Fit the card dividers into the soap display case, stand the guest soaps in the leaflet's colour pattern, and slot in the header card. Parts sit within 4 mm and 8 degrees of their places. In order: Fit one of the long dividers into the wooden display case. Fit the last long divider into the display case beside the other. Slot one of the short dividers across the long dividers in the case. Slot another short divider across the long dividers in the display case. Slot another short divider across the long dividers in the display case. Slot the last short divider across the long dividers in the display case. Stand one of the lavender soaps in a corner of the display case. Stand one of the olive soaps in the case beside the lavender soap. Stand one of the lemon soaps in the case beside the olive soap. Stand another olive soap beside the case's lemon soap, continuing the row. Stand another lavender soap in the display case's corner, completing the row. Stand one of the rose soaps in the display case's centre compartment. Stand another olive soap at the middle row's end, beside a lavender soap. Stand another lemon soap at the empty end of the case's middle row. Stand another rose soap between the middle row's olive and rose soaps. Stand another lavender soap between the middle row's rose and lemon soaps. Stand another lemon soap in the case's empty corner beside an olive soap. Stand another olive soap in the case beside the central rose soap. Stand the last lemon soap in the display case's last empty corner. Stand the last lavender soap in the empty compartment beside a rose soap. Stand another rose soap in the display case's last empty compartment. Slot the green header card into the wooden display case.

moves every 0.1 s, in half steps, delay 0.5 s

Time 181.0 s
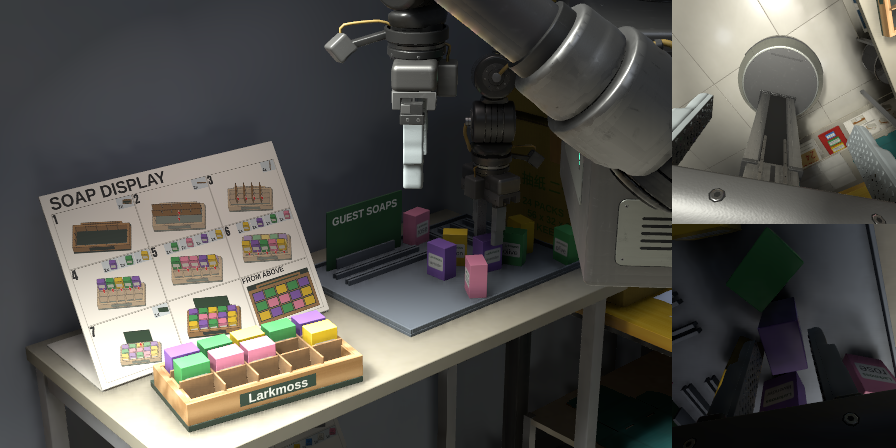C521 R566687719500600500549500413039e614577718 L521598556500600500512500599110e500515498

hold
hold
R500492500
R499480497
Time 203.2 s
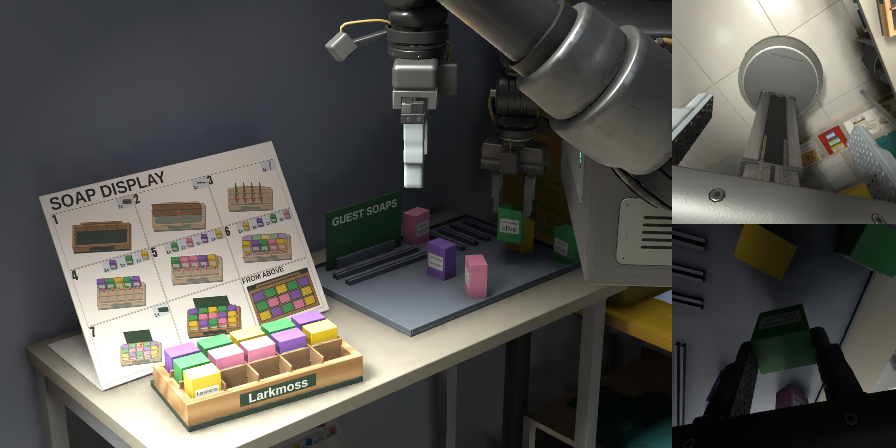C521 R577676723500600500591500459043e629575713 L521598556500600500512500599110e500514498

R404492390500472500500
R405492391498472499500
R403492392498472499500
R403492392500474500500e328506476
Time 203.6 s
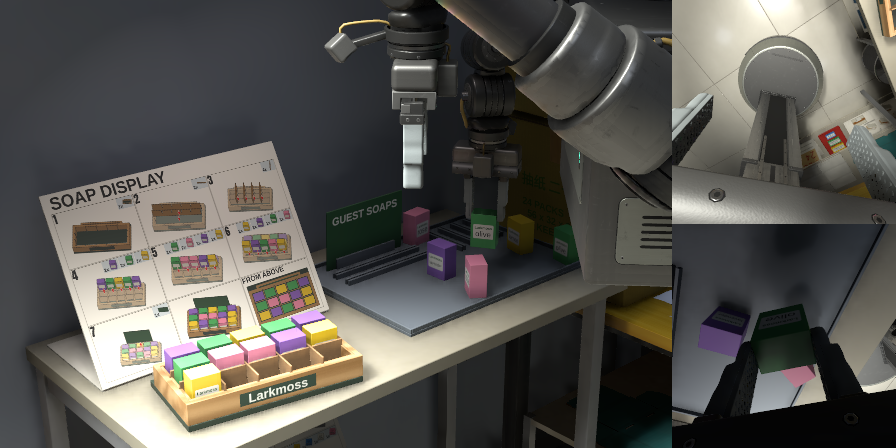C521 R561672706500600500595500470043e616575717 L521598556500600500512500599110e500515498

R401492391499474502500e330500462
R403492392499472502500e335494447
R404492393500472500500e338486430
R404492390500472500500e344482418
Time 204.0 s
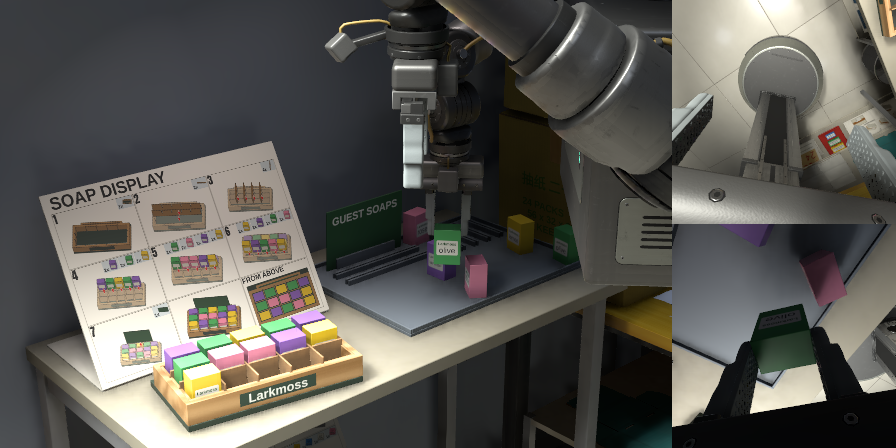C521 R540671683500600500600500490043e581578720 L521598556500600500512500599110e500514499

R403492392500472500500e359484409
R403492392500474500500e378490407
R401492391499472502500e388496399
R403492392499474502500e400496398
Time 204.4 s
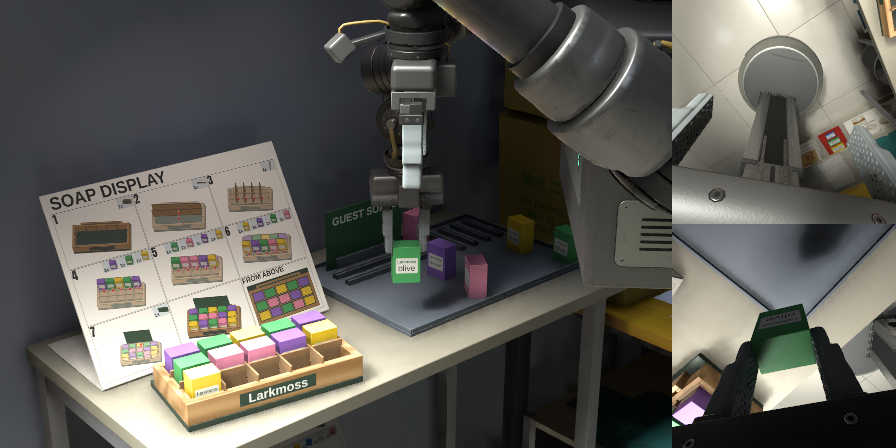C521 R524669665500600500600500506043e557578714 L521598556500600500512500599110e500515498

R403492392499472502500
R401494391499472502500
R406494398499476502500
R415502404499482502500
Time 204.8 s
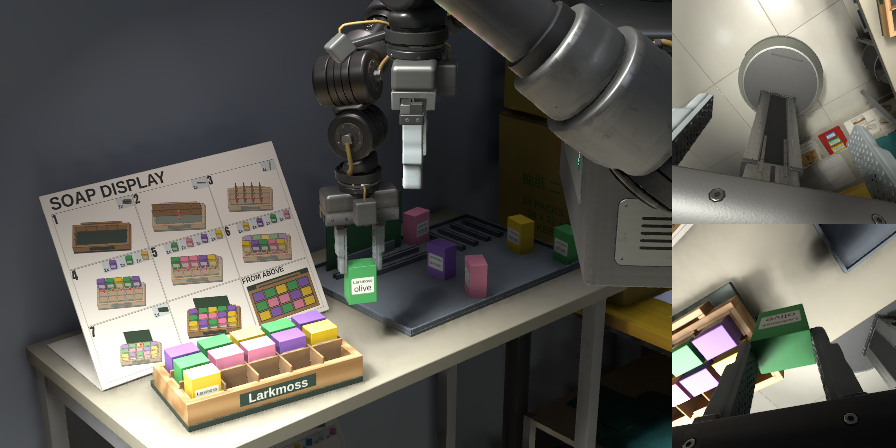C521 R505668644500600500597499524043e529575697 L521599556500600500512500599110e500515498

R434510425500490500500
R455514450
R477514478
R492508494
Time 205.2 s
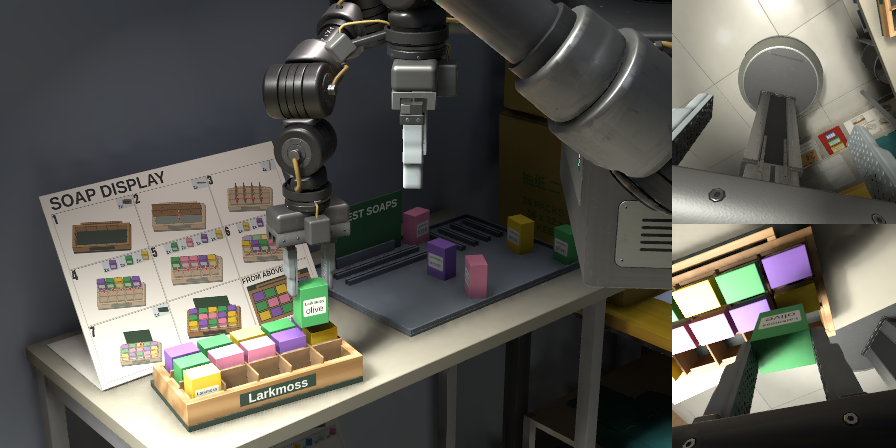C521 R486667623500600500591500541043e511574677 L521598556500600500512500599110e500515498

R499502502499500502500
hold
R502500501
hold
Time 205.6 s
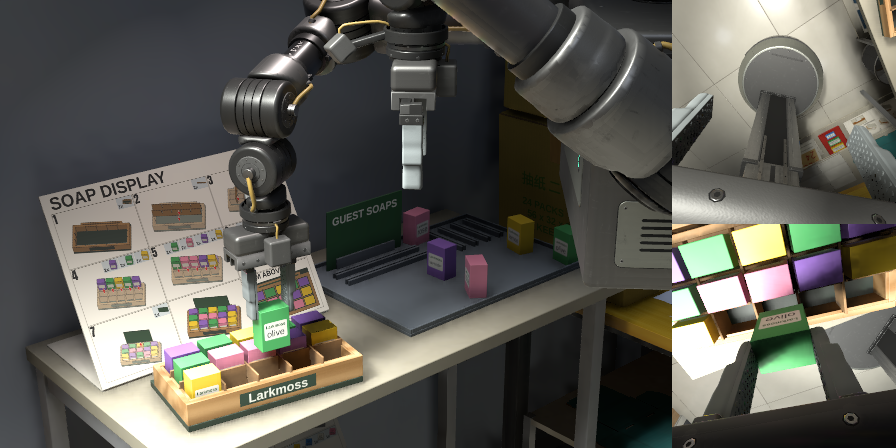C521 R474669610501600500588499547043e502576659 L521598556500600500512500599110e500515498

R500504500
R496512503498498499500
R498530504
R499546502e499524493
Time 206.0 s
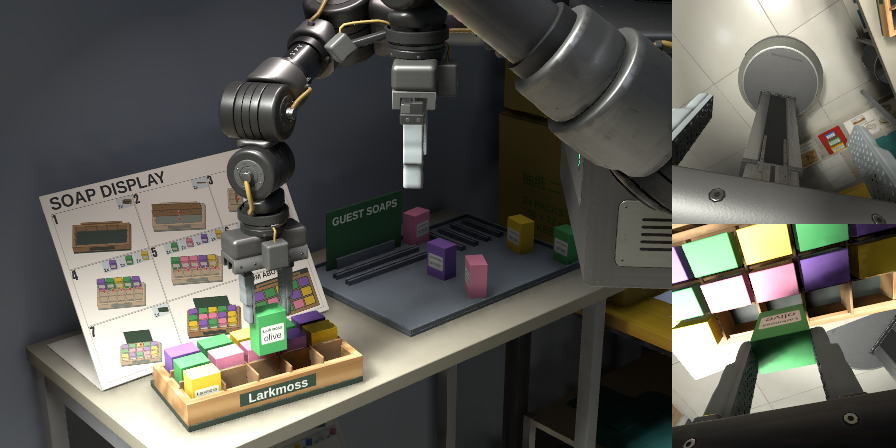C521 R474670610500600499588500547043e502577658 L521598556500600500512500599110e500515498

R500554500
R500552500
R500546500
R500538500
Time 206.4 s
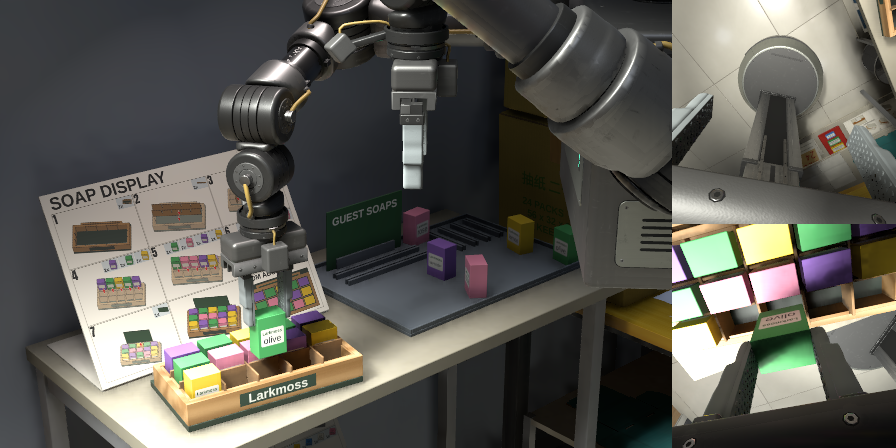C521 R474671610500600499588500547043e502577658 L521598556500600500512500599110e500515498

R500528500
R502520501
R501510498
R501504498
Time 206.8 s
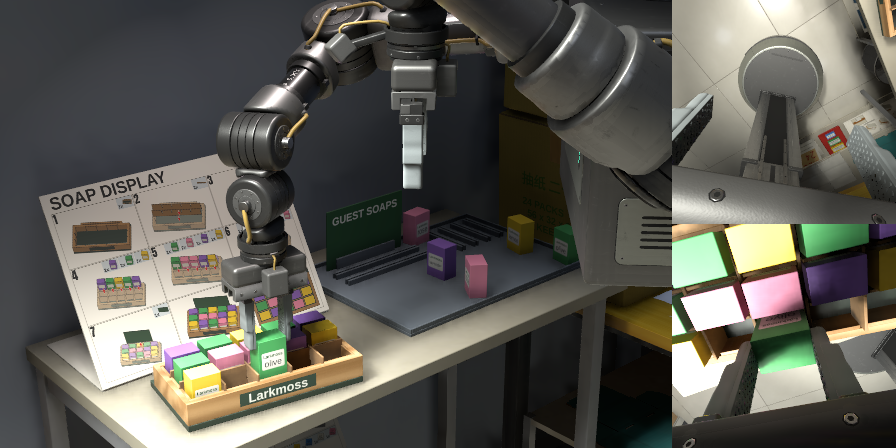C521 R474681610501600499588500548043e502583657 L521599556500600500512500599110e500515498

hold
hold
R500500500500500500515
hold
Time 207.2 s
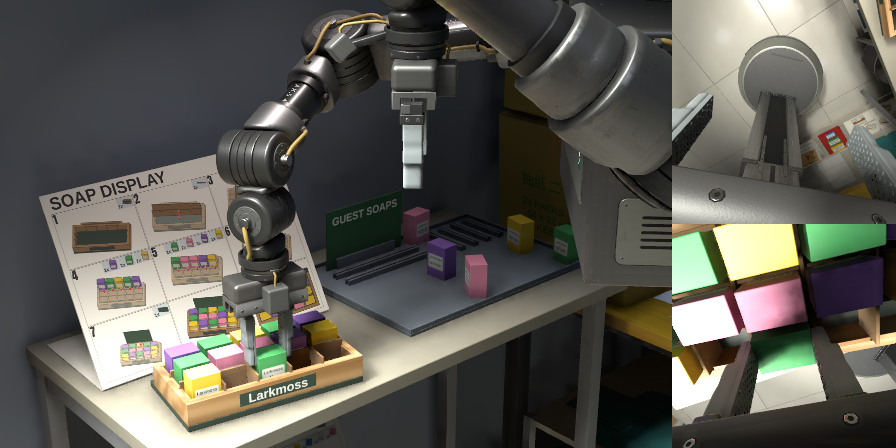C521 R474686610500600499588500548043e502587656 L521598556500600500512500599110e500515498

hold
hold
R502498501
R502486501
R503470504
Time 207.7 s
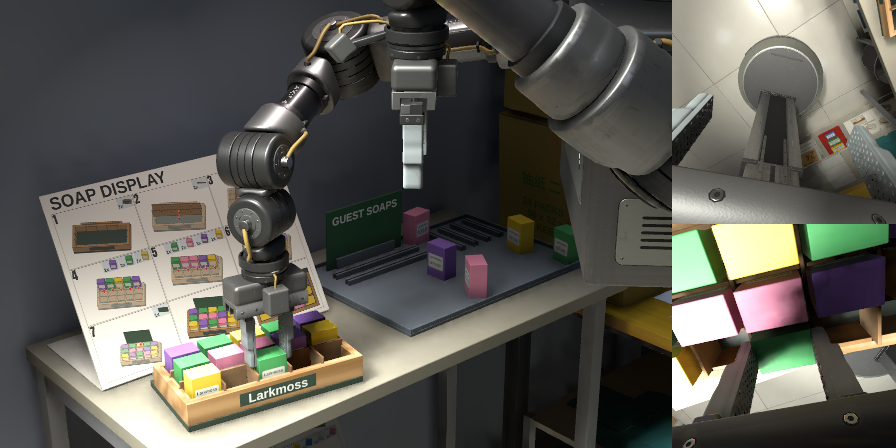C521 R474687610500600499588500548052e502588656 L521598556500600500512500599110e500515498

R510454511
R525450527501498498500
R551454557501490498500
R574466583500482500500
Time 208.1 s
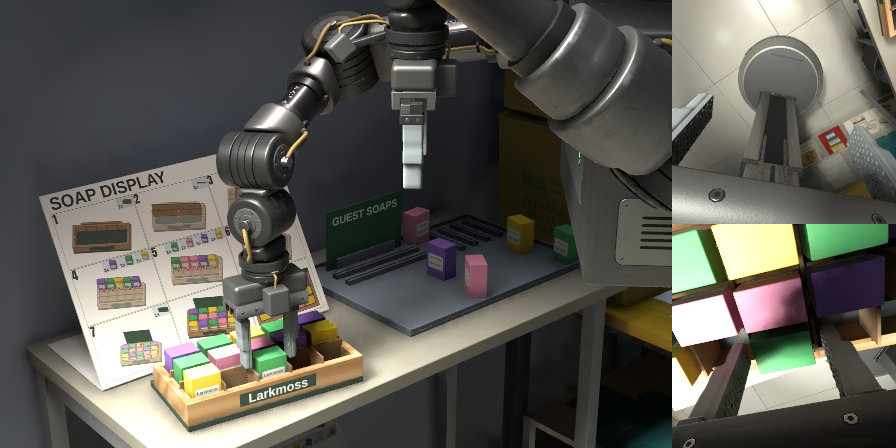C521 R474687610501600499588500548058e502588656 L521598556500600500512500599110e500515498

R588480604500470500500e558476611
R596492611500462500500e569480612
R597498612501458498500e579484610
R600500611501458498500e590490609
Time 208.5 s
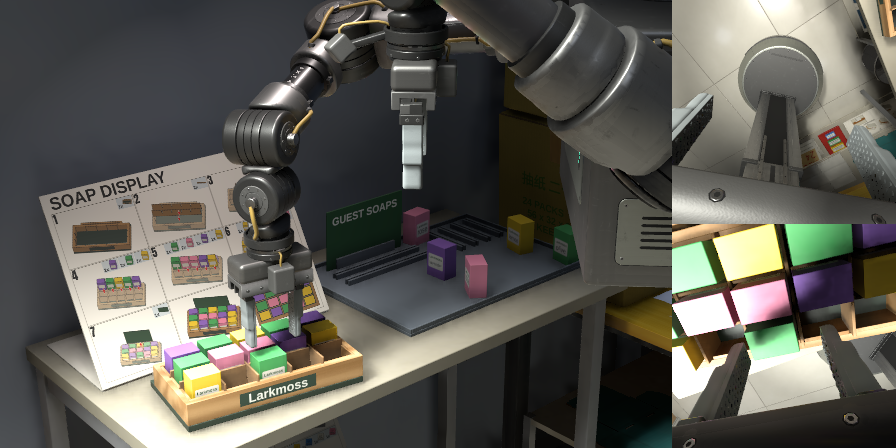C521 R478677615501600499587500550058e504581664 L521599556500600500512500599110e500515498

R596498607501460498500e599490604
R598500610500458500500e611492597
R597500612500458500500
R598502615500458500500
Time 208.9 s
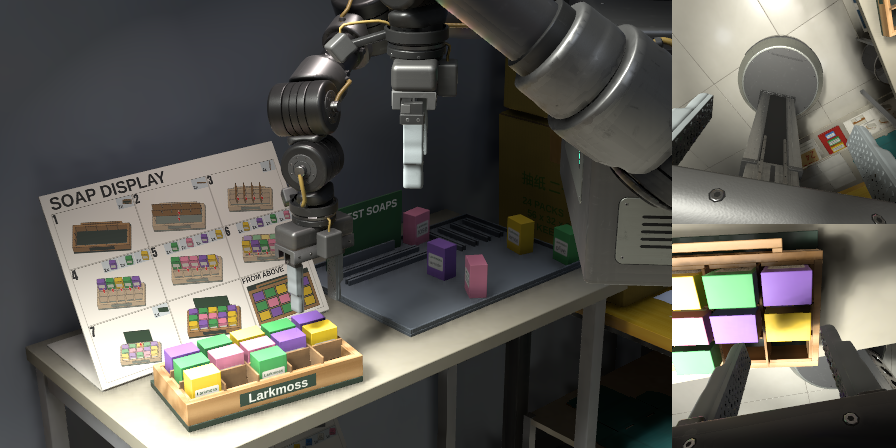C521 R493675633500600499576500565058e513578680 L521599556500600500512500599110e500514498

R597500612500458500500
R596500610501458498500
R596500610503458499500
R596500610502456501500
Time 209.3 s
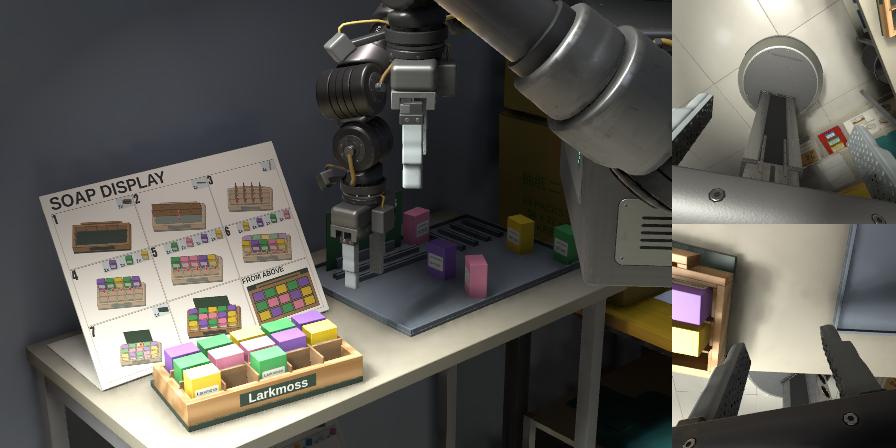C521 R514675657500600500552500586058e538576705 L521598556500600500512500599110e500515498

R596500610500458500500
R596500611500458500500
R597500614502458501500
R596500611502456501500e646514480
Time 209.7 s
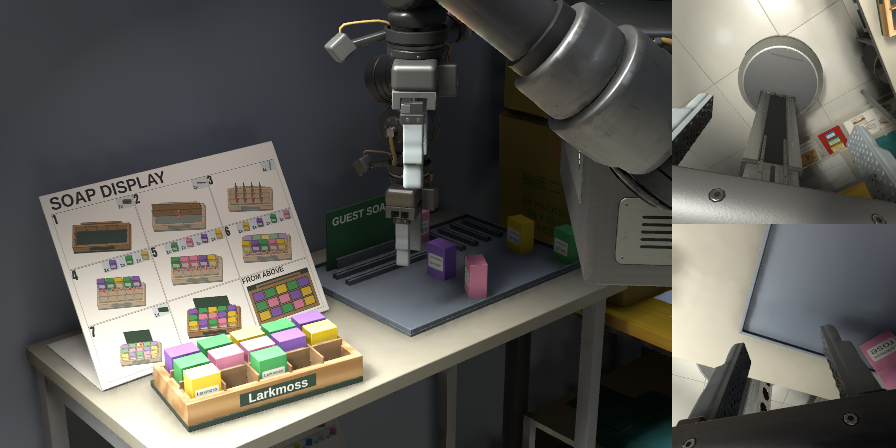C521 R532675679501600500526500597058e568576718 L521598556500600500512500599110e500515498

R595500609502456501500e632514474
R595500609500458500500e614514470
R597502614501458498500e591508470
R594508611503460499500
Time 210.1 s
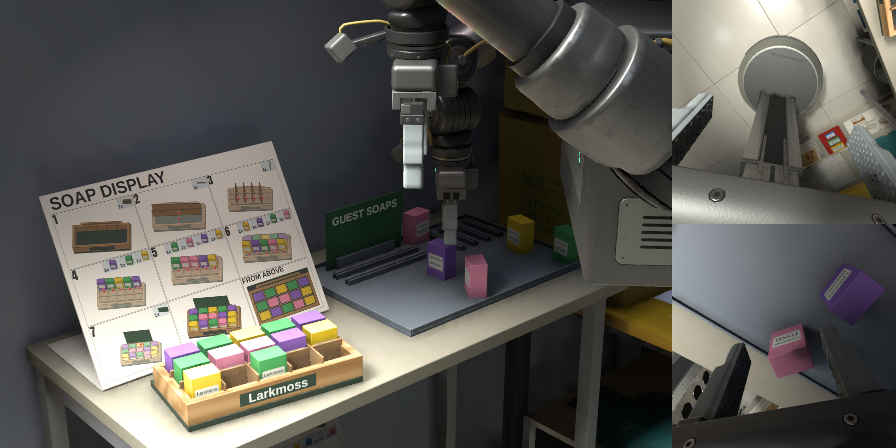C521 R549675697500600500502500600058e593577721 L521598556500600500512500599110e500515498

R586518600502468501500
R574528586502478501500
R551534557
R527532532
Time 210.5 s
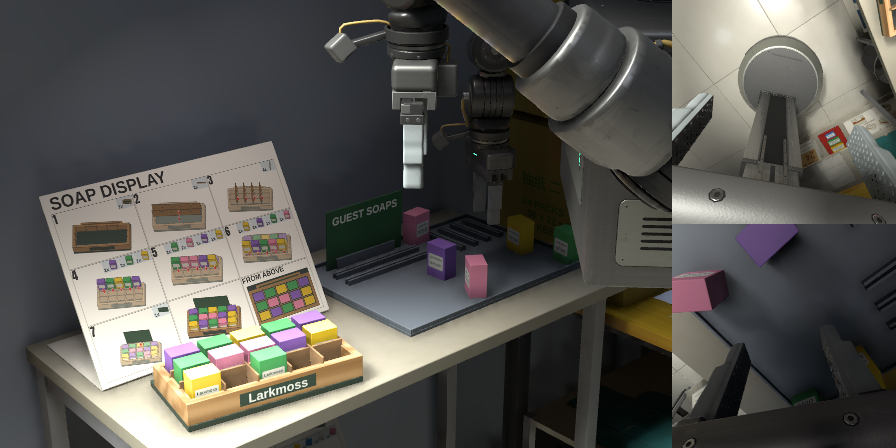C521 R570675721500600499471501596058e624579715 L521598556500600500512500599110e500515498

R507522512
hold
hold
hold
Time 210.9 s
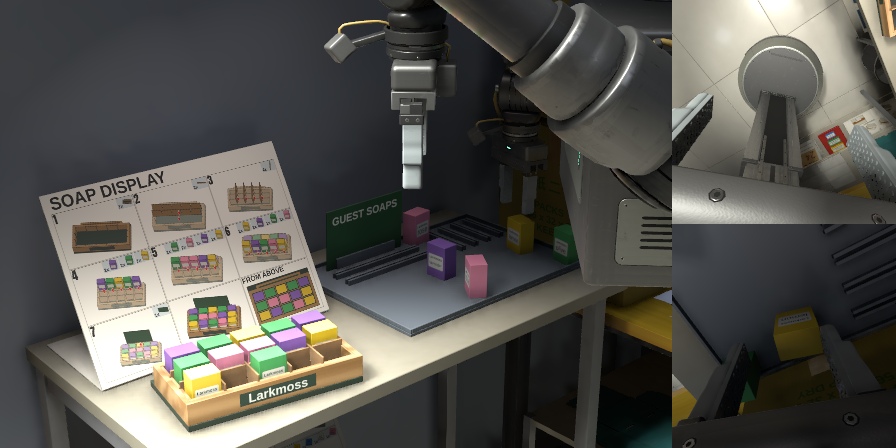C521 R583679737499600499456500590058e630579712 L521598556500600500512500599110e500515498

hold
hold
R498510499e495506502
R496520498501502498500e489510504
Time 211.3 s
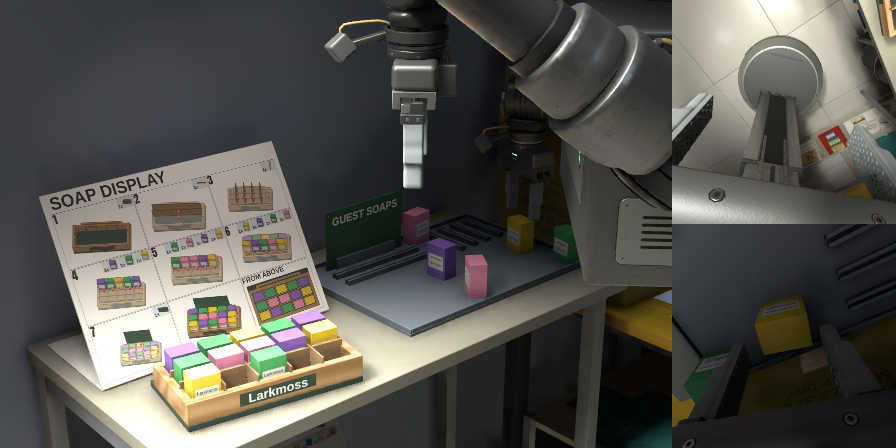C521 R585682740500600500456500590058e629579713 L521598556500600500512500599110e500515498

R496528500e484510506
R498528499
R500520500
hold
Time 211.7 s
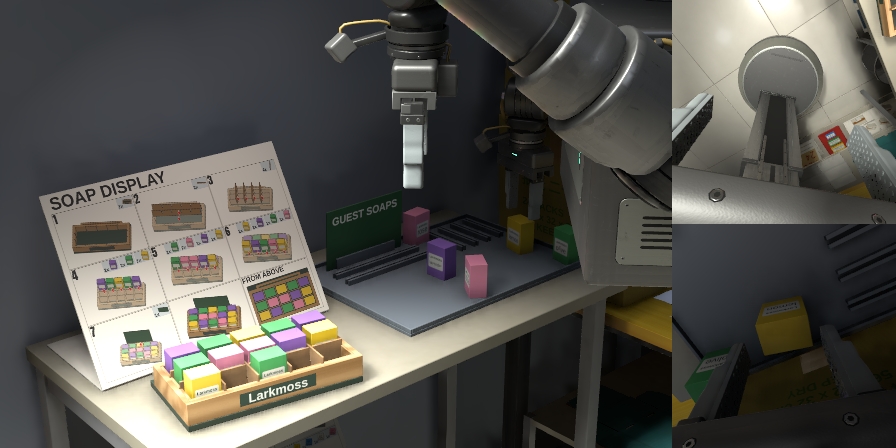C521 R585682739500600500456500590058e629579713 L521598556500600500512500599110e500515498

hold
hold
R500498500500500500495
hold
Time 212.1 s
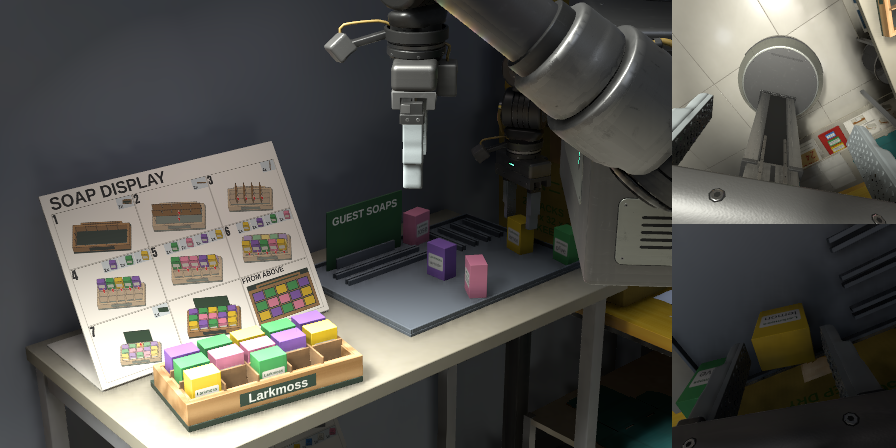C521 R584688739501600500457500590058e626581714 L521598556500600500512500599110e500514498

hold
R501500498500500500495
hold
R501500498500500500495
hold
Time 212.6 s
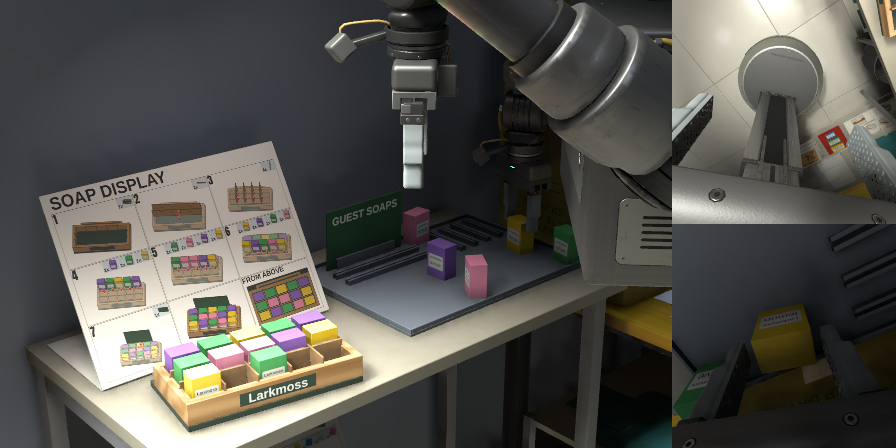C521 R584688739500600500457500590058e625581714 L521598556500600500512500599110e500515498

R500500500500500500495
hold
hold
R500492500
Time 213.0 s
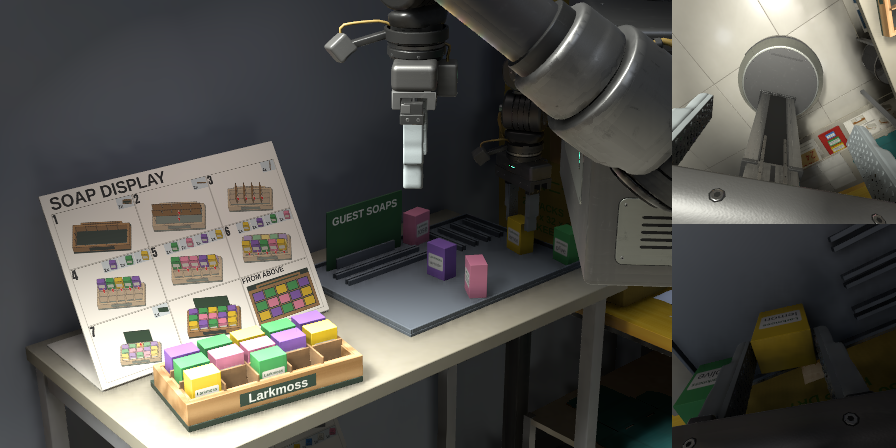C521 R584688739500600500457500590048e626581714 L521598556500600500512500599110e500515498

R498478499
R498458499500500500505
R500442500
R494440490e525494490
R483450474
R462464449500508500500
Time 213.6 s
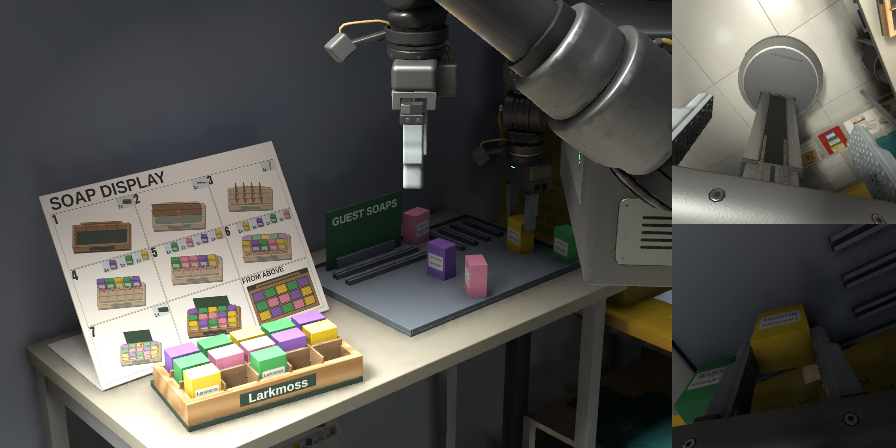C521 R584688739500600500457500590043e626581714 L521598556500600500512500599110e500515498

R441474419497522501500
R421480396497534501500e458492518
R410486387498542499500e437490526
R409490380498548499500
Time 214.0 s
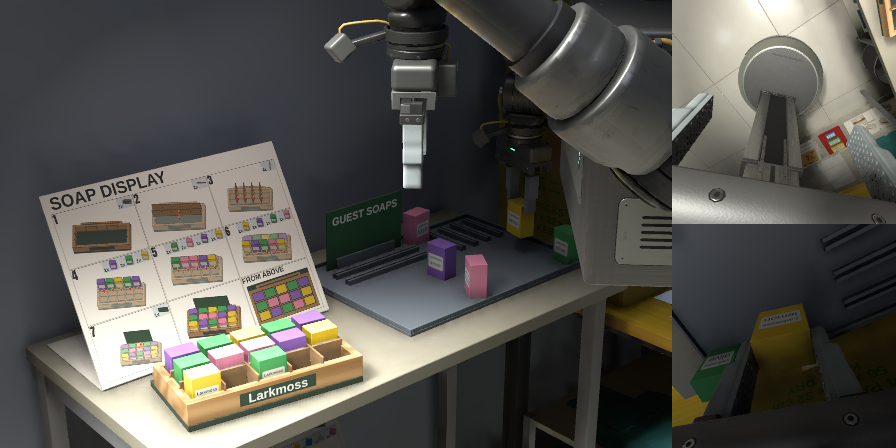C521 R584678739500600500457500590043e630578712 L521599556500600500512500599110e500515498

R409492378498550499500
R412492377499550502500
R411492379499550502500
R411492379497550501500
